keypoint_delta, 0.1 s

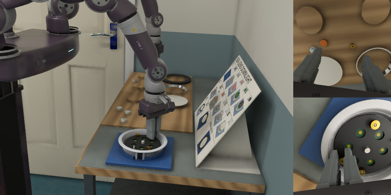R 39 503 970, 0 100 0, -75 0 -66, 12. L 40 413 1446, 0 100 -1, 45 1 89, 72. Base. Camera 553, 1 36 93, 100 -4 0

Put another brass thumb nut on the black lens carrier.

R499500500498500495503500505 L500500500501500500501500500 B500500500
